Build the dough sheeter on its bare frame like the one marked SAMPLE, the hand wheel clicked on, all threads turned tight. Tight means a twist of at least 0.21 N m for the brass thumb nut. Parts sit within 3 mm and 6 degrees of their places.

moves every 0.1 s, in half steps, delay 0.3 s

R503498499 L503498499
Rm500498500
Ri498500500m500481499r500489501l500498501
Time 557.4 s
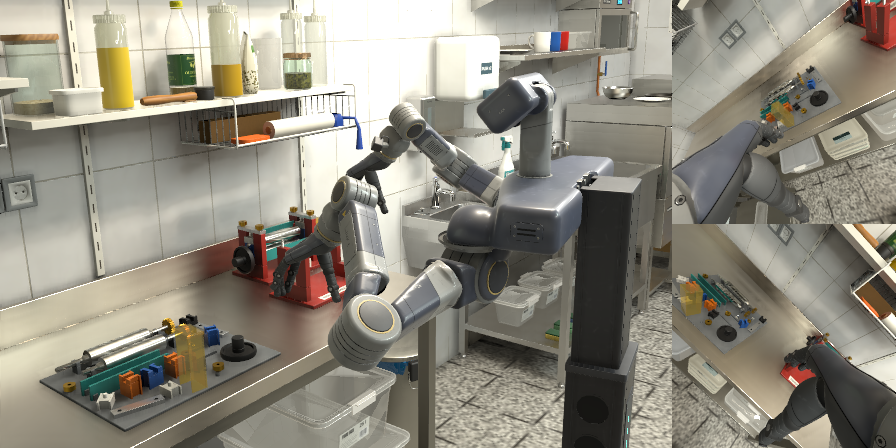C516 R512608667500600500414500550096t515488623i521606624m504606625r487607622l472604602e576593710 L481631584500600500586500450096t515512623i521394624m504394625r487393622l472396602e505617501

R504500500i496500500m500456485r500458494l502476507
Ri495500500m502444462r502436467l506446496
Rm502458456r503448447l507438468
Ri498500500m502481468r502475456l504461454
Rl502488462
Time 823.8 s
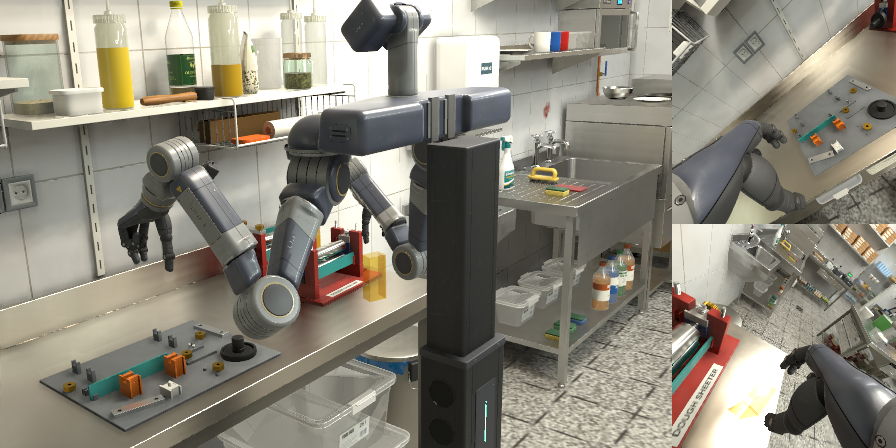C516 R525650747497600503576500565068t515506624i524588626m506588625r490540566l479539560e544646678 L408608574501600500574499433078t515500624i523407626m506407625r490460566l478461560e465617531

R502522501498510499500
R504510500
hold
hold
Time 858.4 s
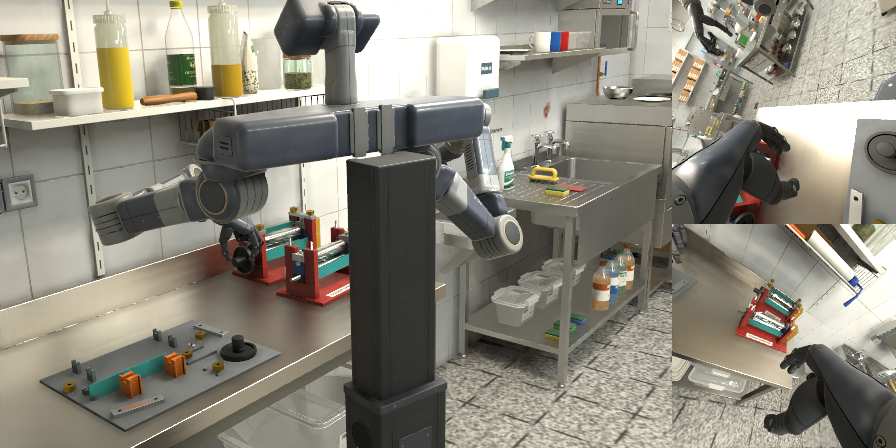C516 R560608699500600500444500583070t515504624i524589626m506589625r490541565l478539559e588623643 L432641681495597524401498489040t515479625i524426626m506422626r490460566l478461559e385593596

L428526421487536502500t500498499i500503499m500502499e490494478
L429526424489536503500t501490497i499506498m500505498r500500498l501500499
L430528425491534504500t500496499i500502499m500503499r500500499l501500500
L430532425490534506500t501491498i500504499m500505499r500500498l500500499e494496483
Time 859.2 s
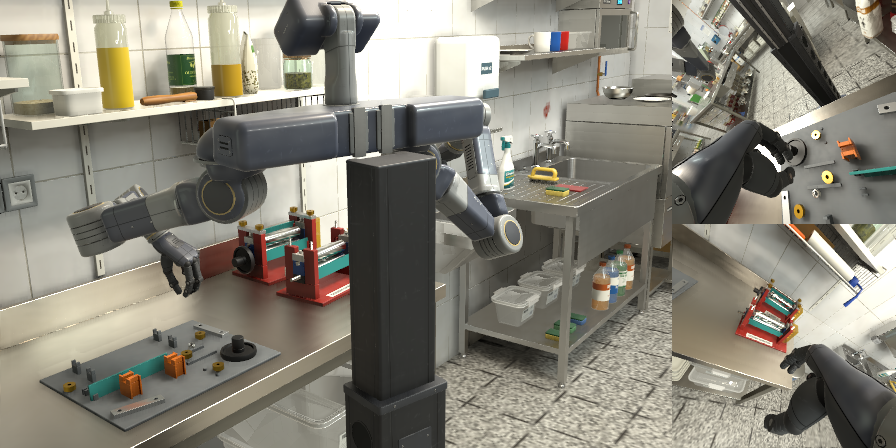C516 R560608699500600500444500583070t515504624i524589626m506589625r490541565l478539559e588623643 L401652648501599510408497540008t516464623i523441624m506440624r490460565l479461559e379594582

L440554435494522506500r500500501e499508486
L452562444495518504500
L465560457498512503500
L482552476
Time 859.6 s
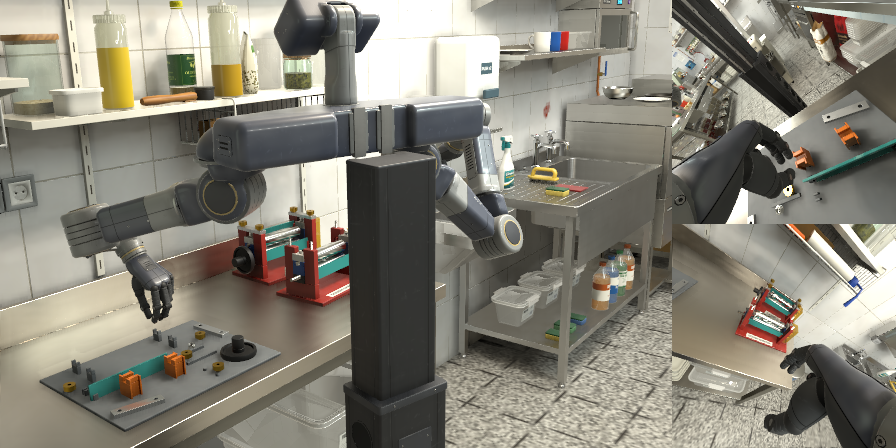C516 R560608699500600500444500583070t515504624i524589626m506589625r490541565l478539559e588623643 L386662633500600504419498559014t515467624i523439625m506438625r490460566l479461559e378594577

L493538492499500502500
L499518497
hold
hold
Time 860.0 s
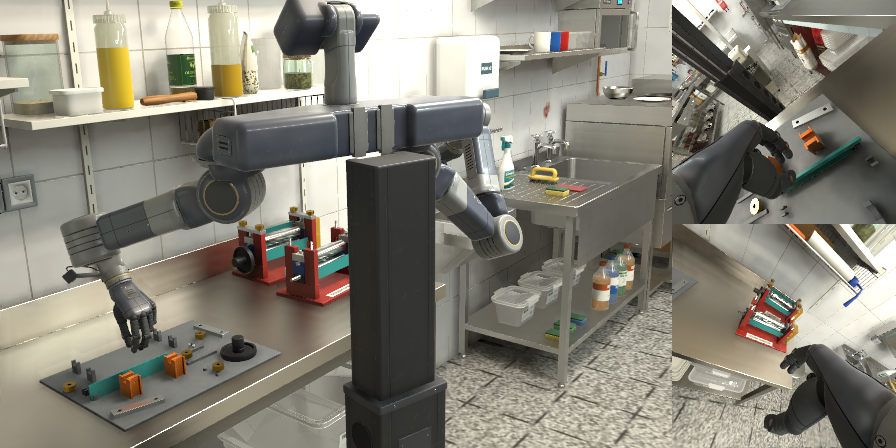C516 R560608698500600500444500583070t515504624i524589626m506589625r490541565l478539559e588623643 L378674624498600502425497566015t515468624i523438625m506438625r490460566l478461559e379598575

hold
hold
hold
L503498502
hold
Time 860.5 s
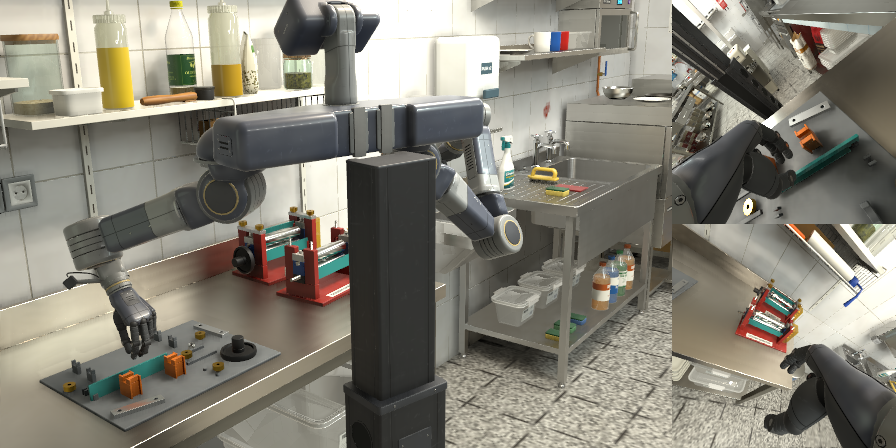C516 R560608699500600500444500583070t515504624i524589626m506589625r490541565l478539559e588623643 L378677623498600502425497566015t515468624i523438625m506438625r490460566l478461559e380599576

hold
hold
L498506499496500495500
L496512500492500491500
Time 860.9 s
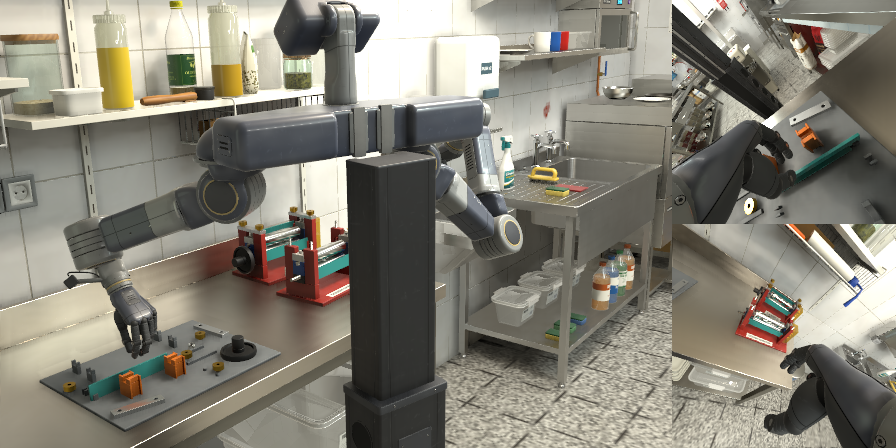C516 R560608699500600500444500583070t515504624i524589626m506589625r490541565l478539559e588623643 L378677624498600502425497566015t515468624i523438625m506438625r490460566l478461559e380599576

L496520500491500488500
L495526501491500488500
L496530500
L499532497
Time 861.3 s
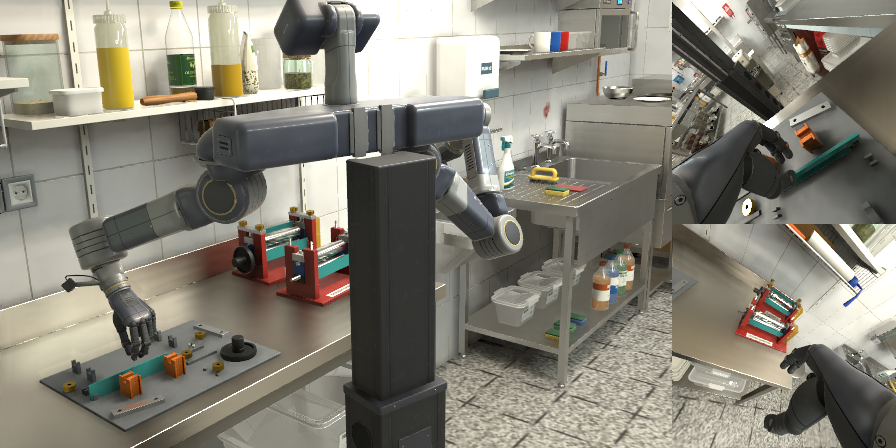C516 R560608698500600500444500583070t515504624i524589626m506589625r490541565l478539559e588623643 L377679624502600498425503566015t515468624i523438625m506438625r490460566l478461559e381600579

L502528497500500500500
L502520497
L501510498
L499502497
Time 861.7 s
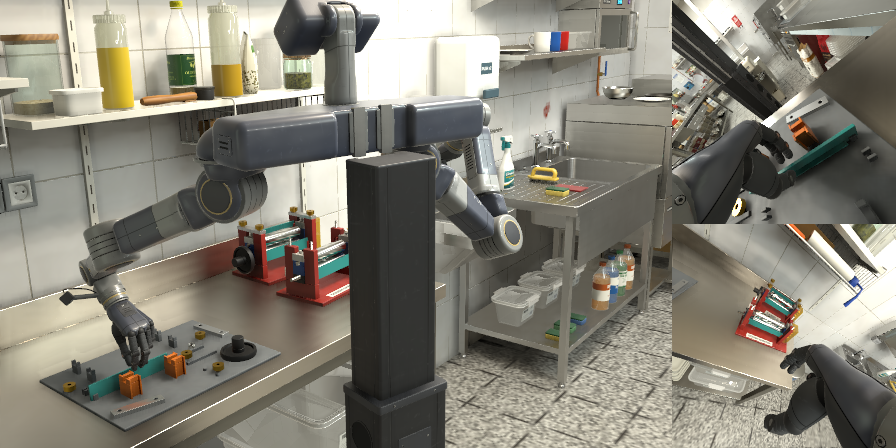C516 R560608699500600500444500583070t515504624i524589626m506589625r490541565l478539559e588623643 L377685624507600494425509566015t515468624i523438625m506438625r490460566l478461559e385604587

hold
hold
Lt500497500i500504500m500504500
Lt500496500m500505500
Lt500496500i500505500m500505500
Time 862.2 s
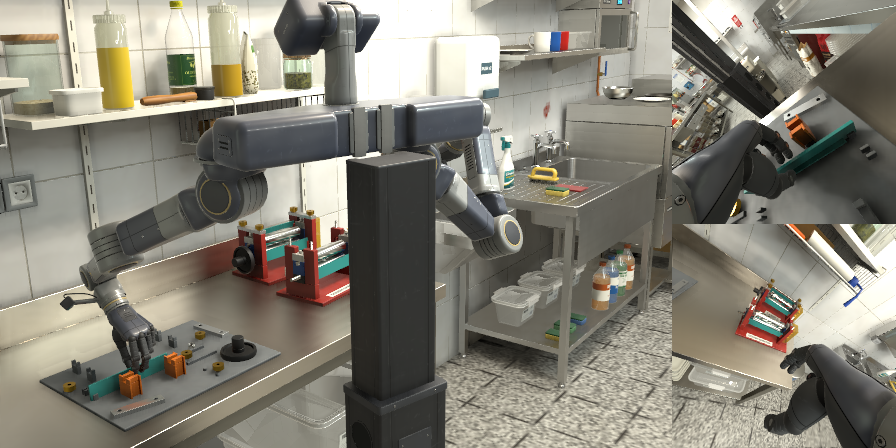C516 R560608699500600500444500583070t515504624i524589626m506589625r490541565l478539559e588623643 L377687624507600494425509566015t515468624i523438625m506438625r490460566l478461559e386605588

Lt500496500i500505500m500505500
Lt500497500i500505500m500505500
Lt500497500i500505500m500505500
L501500498t500496501i500500499m500500499
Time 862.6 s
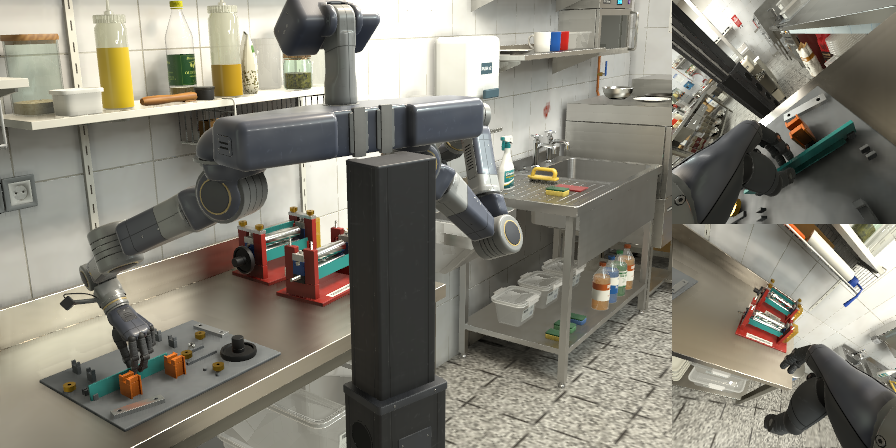C516 R560608699500600500444500583070t515504624i524589626m506589625r490541565l478539559e588623643 L377687624507600494425509566007t515465624i523443625m506443625r490460566l478461559e386605588

Lt501492497i499505498m500504497r500500499
Lt503474488i497513494m499513493r500500497l501500498
R499498497 Lt506461476i495522490m498521488
L501496498t506459473i494523488m498522486r500500497l501499497
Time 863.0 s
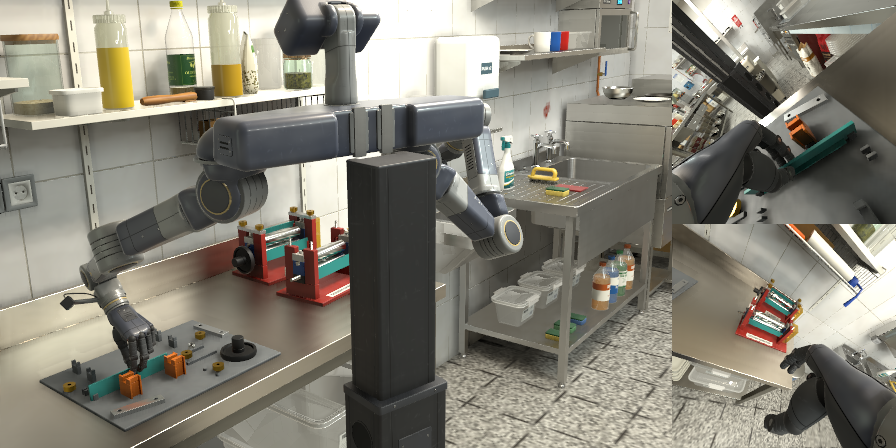C516 R560608699500600500444500583070t515504624i524589626m506589625r490541565l478539559e588623643 L377687624507600494425509566002t515463625i524445626m506445626r490460566l478461559e386605588

L501480498t506459474i494524488m498523486r500500497e490486497
L499462497r500500497l501500498
L499448497r500500497l500500498
L501442498t506459473m498522486r500500497l500500498
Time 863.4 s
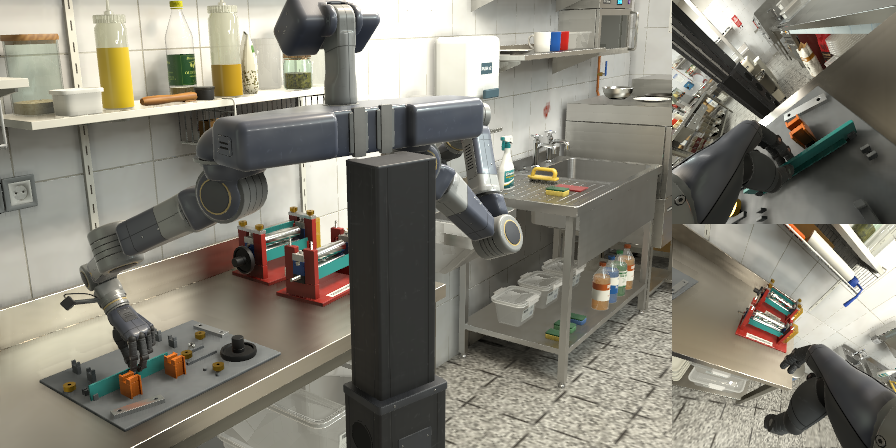C516 R560608699500600500444500583070t515504624i524589626m506589625r490541565l478539559e588623643 L377687624507600494425509566000t516460623i524446625m506446625r490460563l479460557e386605588

L502450497
L500464496r500499497l500499498
L501482498
L501494498
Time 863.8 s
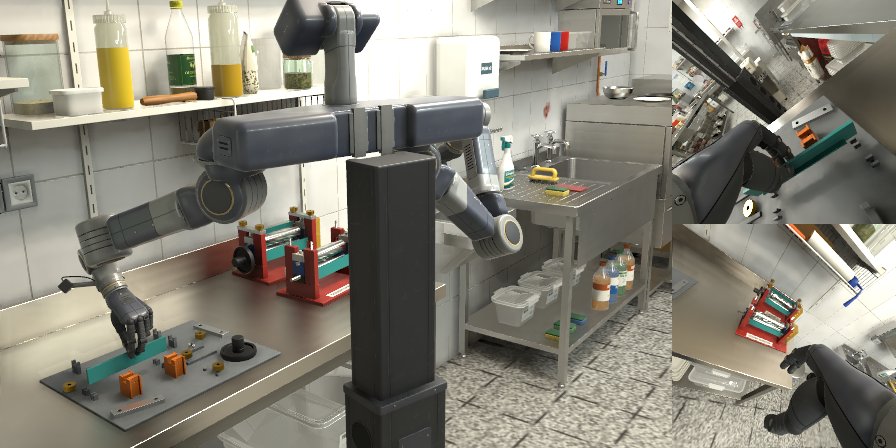C516 R560608699500600500444500583070t515504624i524589626m506589625r490541565l478539559e588623643 L377676624507600494425509566000t515460623i524447625m506447625r490460559l479460554e382600584

Lt506459474r500499499l500499498
hold
hold
Lr499499499
hold
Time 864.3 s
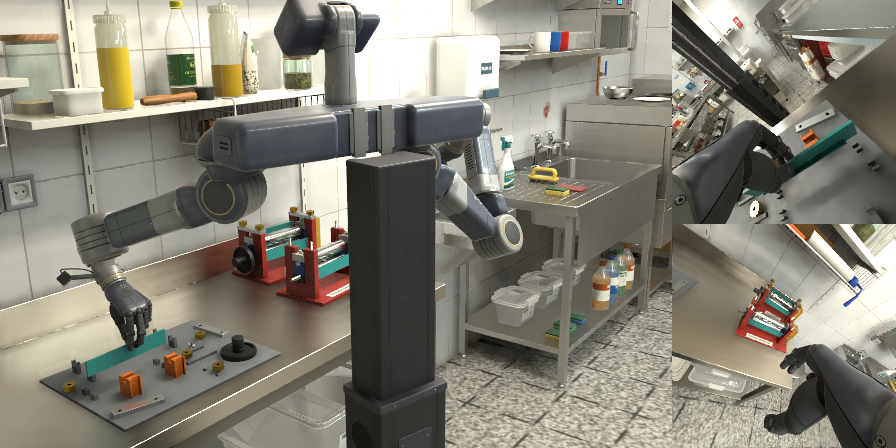C516 R560608699500600500444500583070t515504624i524589626m506589625r490541565l478539559e588623643 L377673624507600494425509566000t515460623i524447626m506447625r490459557l478459552e381598582

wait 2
B501498499
B504490495
B508479490
L505498503 B512468484
B515459479
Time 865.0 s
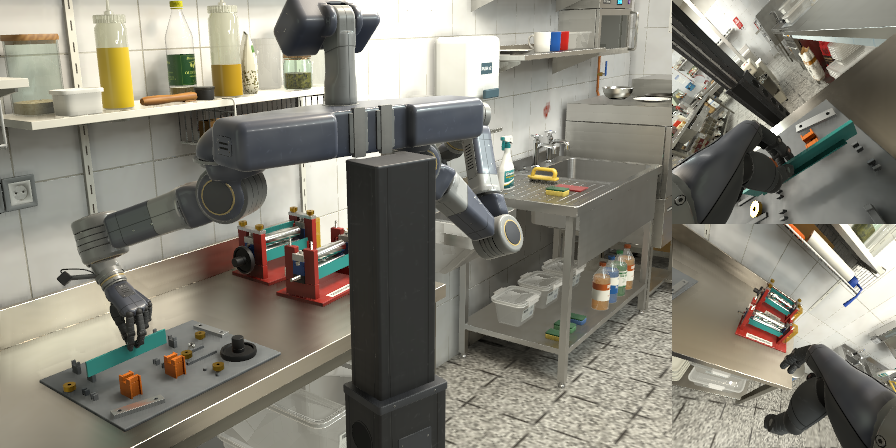C516 R560608699500600500444500583070t515504624i524589626m506589625r490541565l478539559e589623643 L377673625507600494425509566000t515460623i524447626m506447625r490458556l478458551e381598583

B517451475
B519446473
B521442471
B522440470
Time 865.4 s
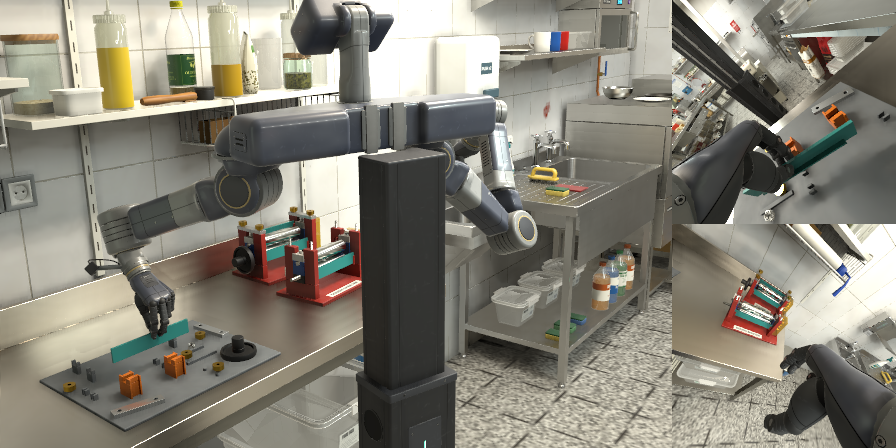C516 R576608708500600500448500586070t515504624i524589626m506589625r490541565l478539559e599623650 L389673644507600494429509570000t515460623i524447626m506447625r490458556l478458551e390598599

B522440469
B521442470
B519446473
B517452476
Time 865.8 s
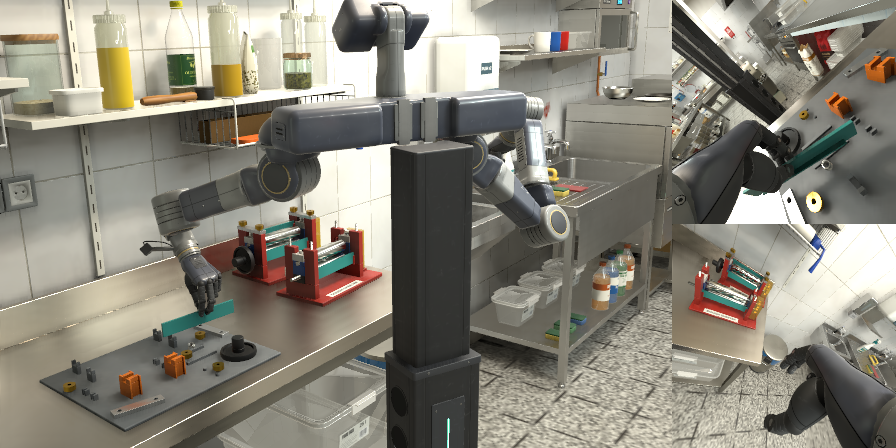C516 R605608723500600500456500590070t515504624i524589626m506589625r490541565l478539559e622623663 L413673676506600493435509576000t515460623i524447626m506447625r490458556l478458551e408598630

B514460479
B511469484
B508479490
B504490495
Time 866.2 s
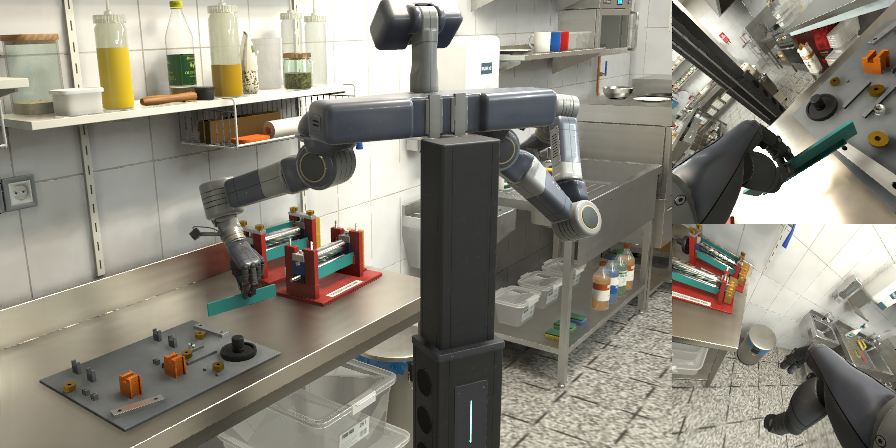C516 R632608735499600500464500593070t515504624i524589626m506589625r490541565l478539559e644623673 L436673703505600492442509581000t515460623i524447626m506447625r490458556l478458551e428598658

hold
hold
hold
hold
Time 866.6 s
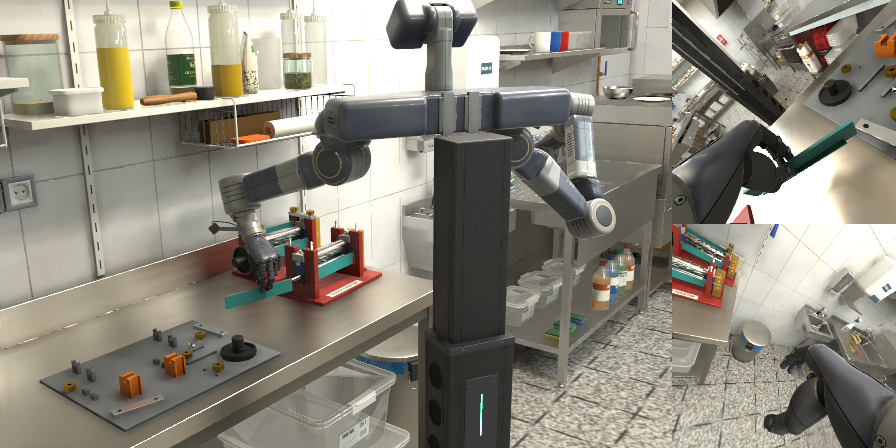C516 R641608737499600500466500594070t515504624i524589626m506589625r490541565l478539559e653623676 L444673711505600492444509582000t515460623i524447626m506447625r490458556l478458551e437598669

hold
Li494524487m498521487r500499500
hold
hold
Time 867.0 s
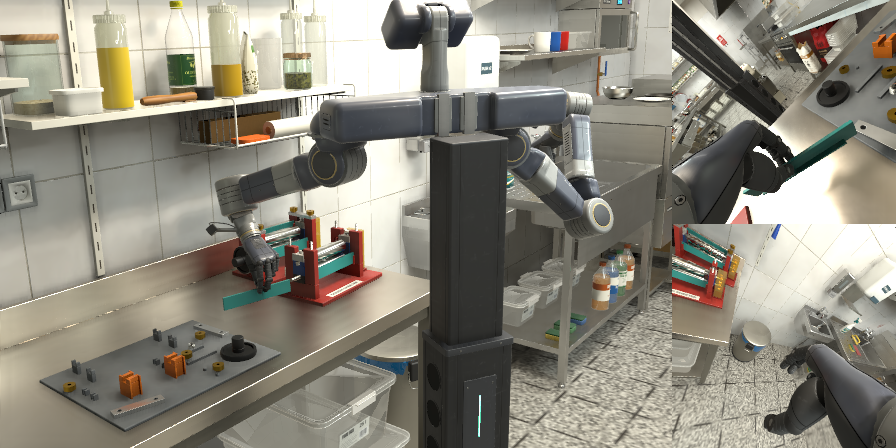C516 R639608736500600500466500594070t515504624i524589626m506589625r490541565l478539559e653623676 L443673710506600493444509582000t515460623i524447626m506447625r490458556l478458551e437598669

hold
L500468500500484500500
L504440505500466500500
L507432511500450500500
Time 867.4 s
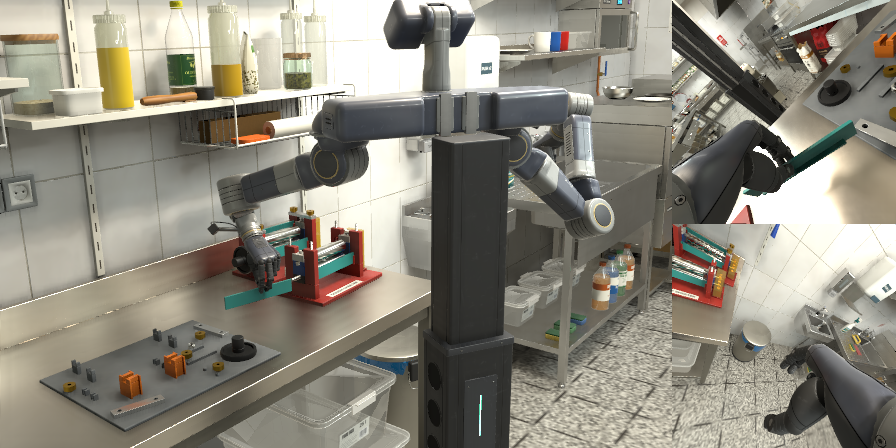C516 R640608737500600500466500594070t515504624i524589626m506589625r490541565l478539559e653623676 L444673710505600492444509582000t515460623i523447626m506447625r490457556l478458551e437598669

L512436516500438500500e479488465
L513442521500432500500e480490463
L515450525501432498500e483498458
L516456528501432498500e486502457
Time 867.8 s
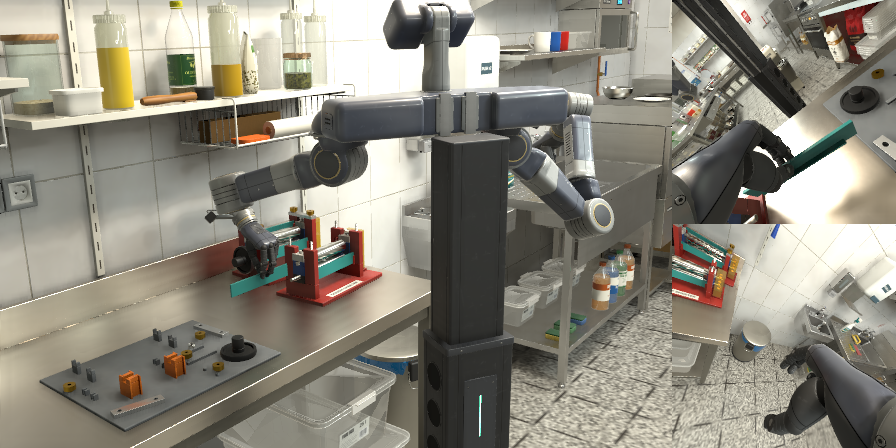C516 R640608737500600500466500594070t515504624i524589626m506589625r490541565l478539559e653623676 L445661713507600494423509563000t515460623i523447626m506447625r490457556l478458551e434596664

L516460528500432500500e488504454
L518466529500432500500e490508453
L521468528501432498500e491510451
L520470530501432498500e494510450
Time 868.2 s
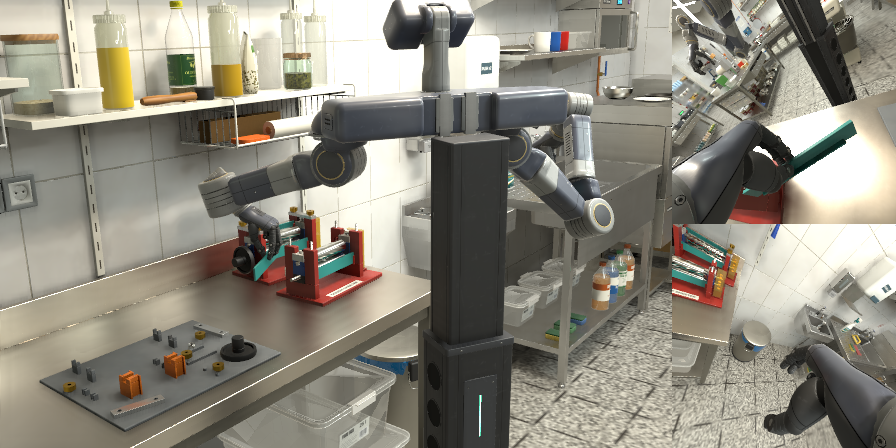C516 R640608737500600500466500594070t515504624i524589626m506589625r490541565l478539559e653623676 L448651719509600499402509517000t515460623i523447626m506447625r490457556l478458551e430595655

L520474530500430500500e497508454
L521476531500430500500e496504459
L521478531501432498500e497498466
L520480533501432498500e494488474
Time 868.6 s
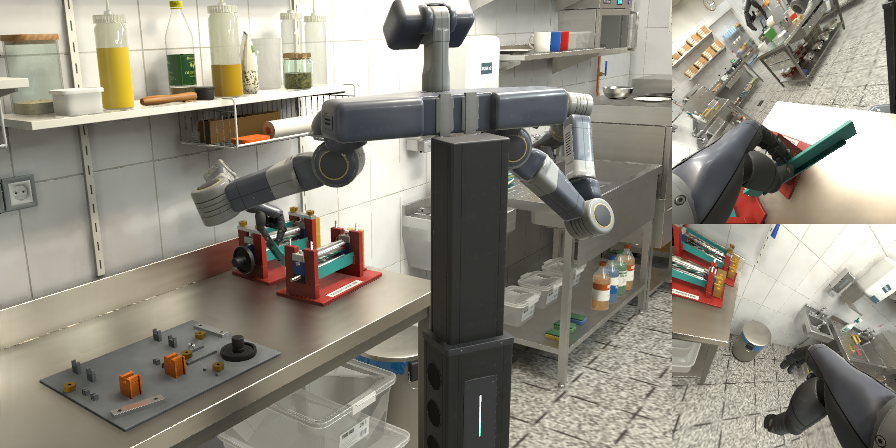C516 R640608737500600500466500594070t515504624i524589626m506589625r490541565l478539559e653623676 L452644726509600503406509466000t515460623i523447626m506447625r490457556l478458551e428597644

L519480534500432500500e493480484
L522482534500432500500e491472495
L522482534500432500500e491464511
L524484535500432500500e498486527
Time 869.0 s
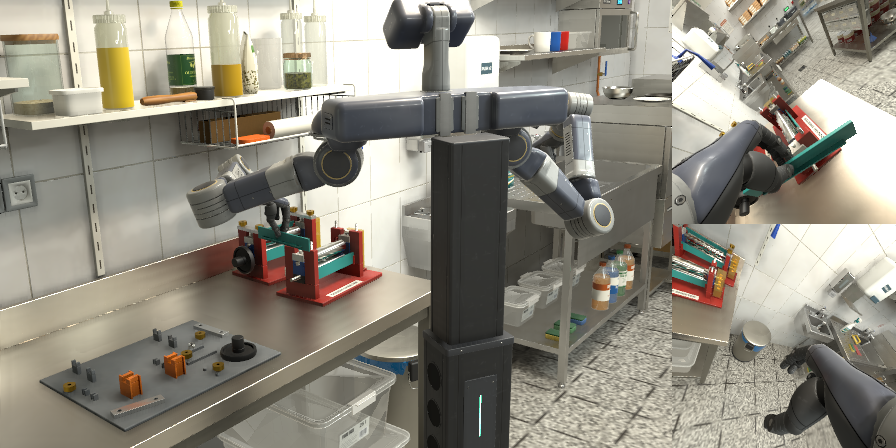C516 R640608737500600500466500594070t515504624i524589626m506589625r490541565l478539559e653623676 L457640734506600507435509425000t515460623i523447626m506447625r490457556l478458551e427596636

L524486535500434500500e504504541
L525486537501432498500e509506561
L524486539501430498500e512504574
L524486542500430500500e522502594
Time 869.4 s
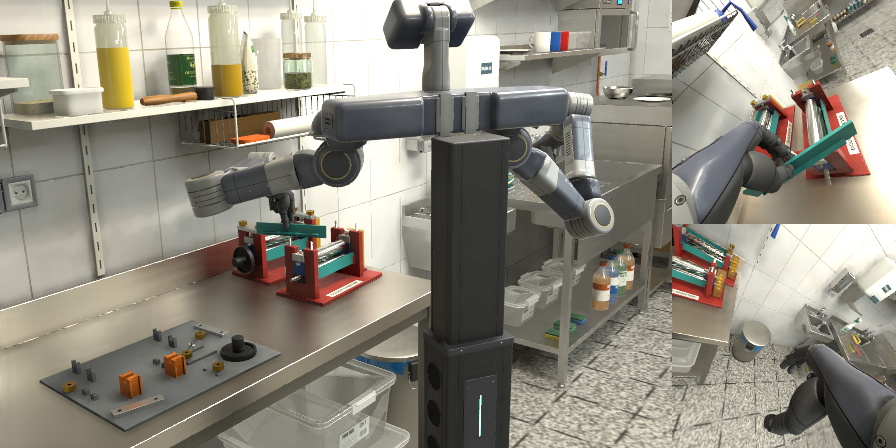C516 R640608737500600500466500594070t515504624i524589626m506589625r490541565l478539559e653623676 L462636742502600509479509403000t515460623i523447626m506447625r490457556l478458551e425591638

L523488544502430501500e532502604
L525490545502430501500e544500611
L526492547500430500500e556496614
L528494551500430500500e572492616
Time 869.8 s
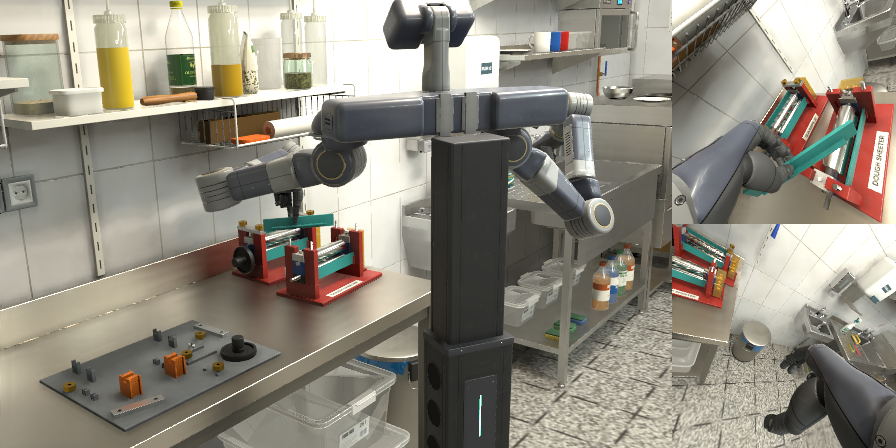C516 R640608737500600500466500594070t515504624i524589626m506589625r490541565l478539559e653623676 L467634751498600509529509405000t515460623i523447626m506447625r490457556l478458551e428592654

L531498555500432500500e587490613
L535506560499438502500
L537516563500444500500
L528546544500466500500
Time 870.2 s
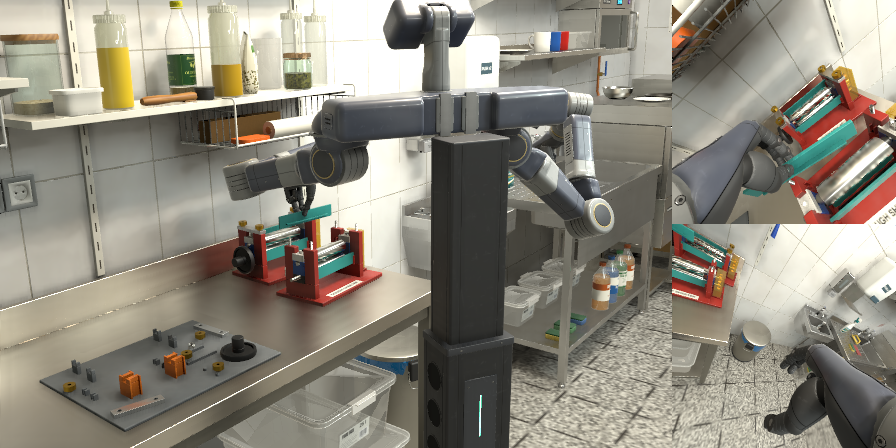C516 R640608737500600500466500594070t515504624i524589626m506589625r490541565l478539559e653623676 L473633762494600507573509432000t515460623i523447626m506447625r490457556l478458551e441591678

L513576517500488500500
L500578500e516532500
L494558494e506522497
L496530495
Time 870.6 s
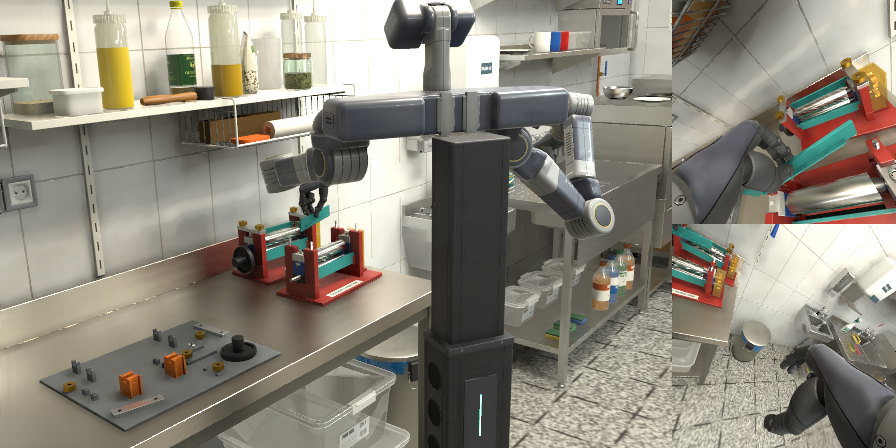C516 R640608737500600500466500594070t515504624i524589626m506589625r490541565l478539559e653623676 L480640773492600503591509460000t515460623i523447626m506447625r490457556l478458551e461591696

L499510497
hold
hold
hold
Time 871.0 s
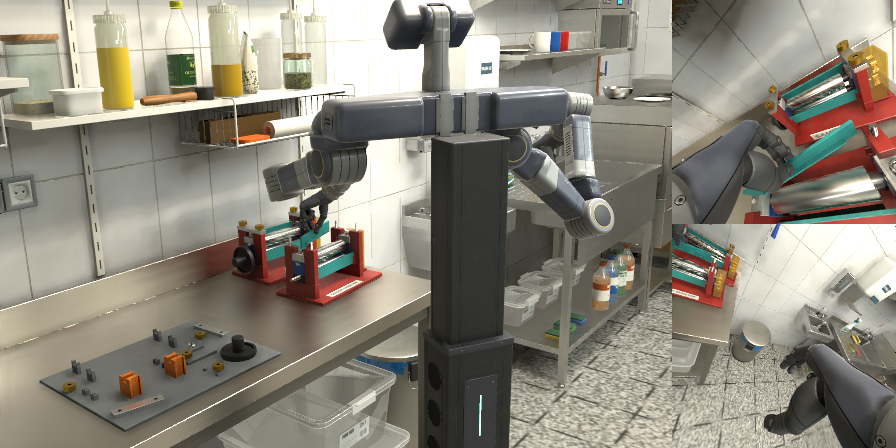C516 R640608737500600500466500594070t515504624i524589626m506589625r490541565l478539559e653623676 L479651773492600504591509460000t515460623i523447626m506447625r490457556l478458551e463597695

hold
hold
L497496498
L497496498
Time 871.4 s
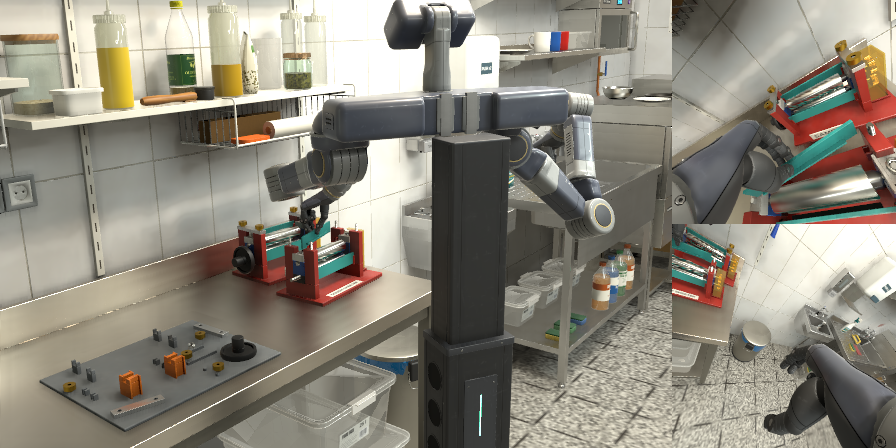C516 R640608737500600500466500594070t515504624i524589626m506589625r490541565l478539559e653623676 L479651773492600504591509460000t515460623i523447626m506447625r490457556l478458551e463597695

Lt506460475i494525486
hold
hold
L499500497502504501500
L498502496501512498500
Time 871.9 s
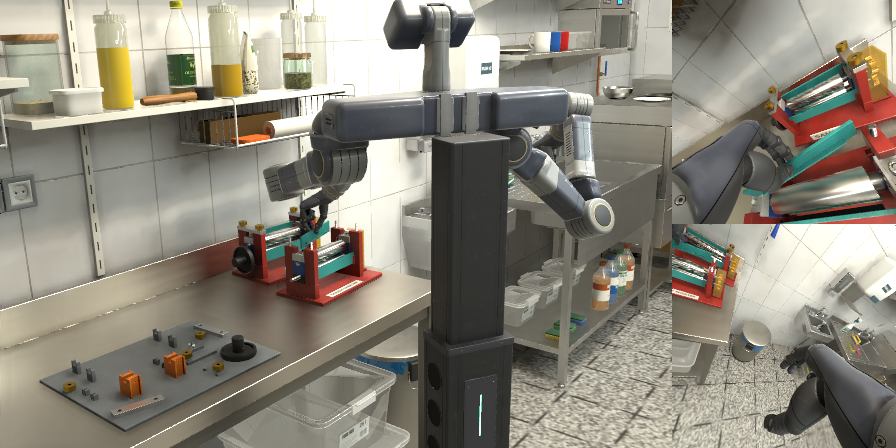C516 R640608737500600500466500594070t515504624i524589626m506589625r490541565l478539559e653623676 L479651774492600504591509459000t515460623i523447625m506447625r490457556l478458551e463597695

L497502498501518498500
L496502500501520498500
L497502498501522498500
L497502498500522496500
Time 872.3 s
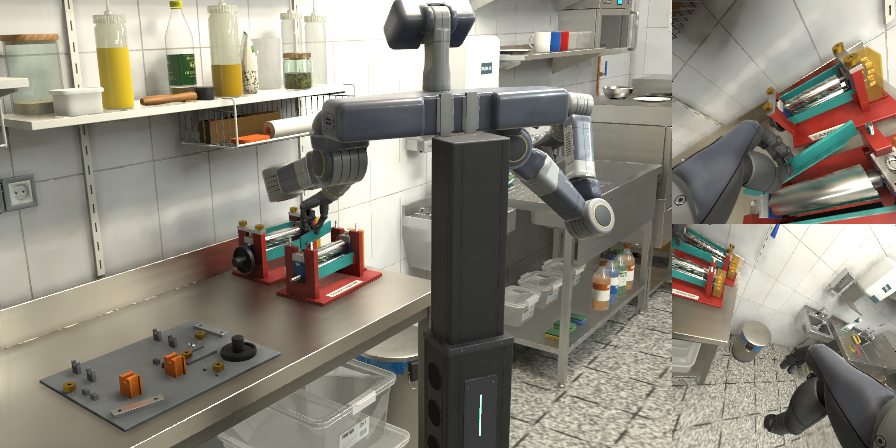C516 R640608737500600500466500594070t515504624i524589626m506589625r490541565l478539559e653623676 L479651774493600504589509456000t515460623i524447625m506447625r490457556l478458551e462597694

L498504499500516496500
L498508499501508498500
L499510497
L499510497
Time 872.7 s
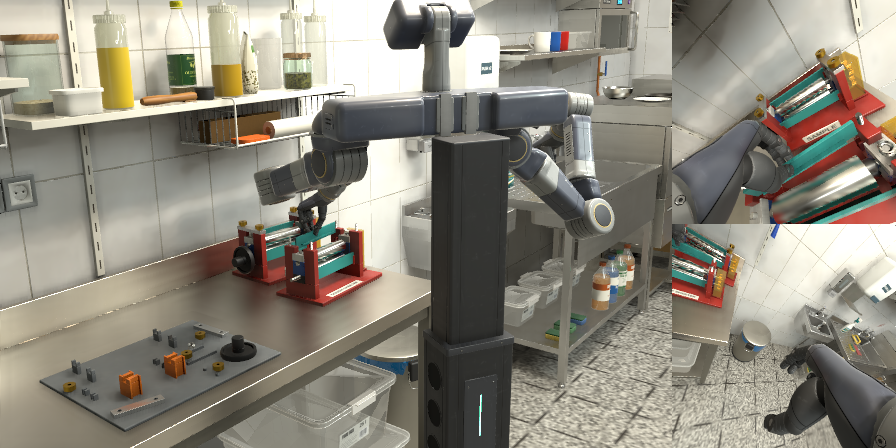C516 R640608737500600500466500594070t515504624i524589626m506589625r490541565l478539559e653623676 L479652774495600506581507442000t515460623i524447625m506447625r490457556l478458551e457598691

L499510497
L499510497e504498505
L499510497
L499508497
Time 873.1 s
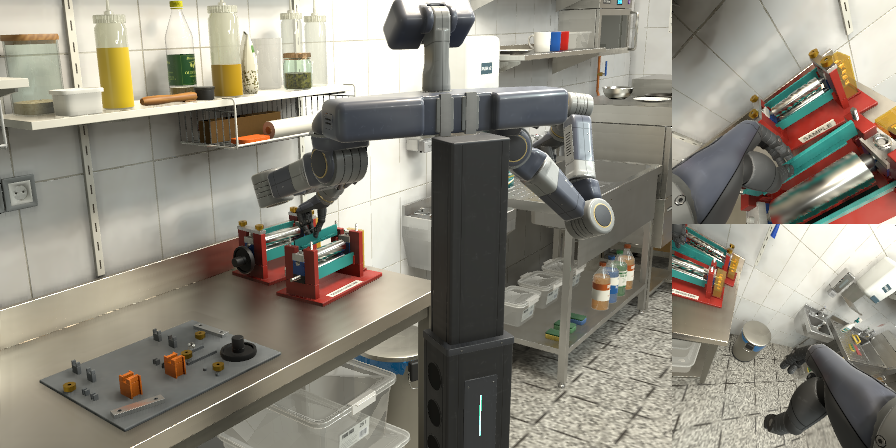C516 R640608737500600500466500594070t515504624i524589626m506589625r490541565l478539559e653623676 L479654774496600506579507439000t515460623i524447625m506447625r490457556l478458551e456599690

L499508497
hold
hold
L499490497
